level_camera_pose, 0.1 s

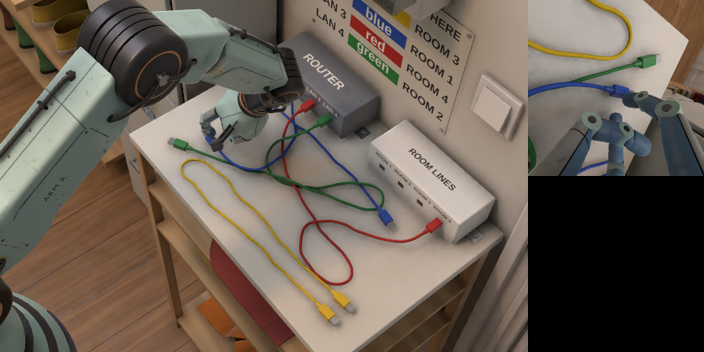R -79 1122 890, -40 88 25, -39 -41 83, 28, tips 0 28 103, 16 9 147, -17 9 146. Base. Camera 1149, 0 82 58, 100 0 0
R480780473460588525461459583028t500500500i500500500m500500500 B500500500

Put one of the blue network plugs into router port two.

R481781473454586520463460584028
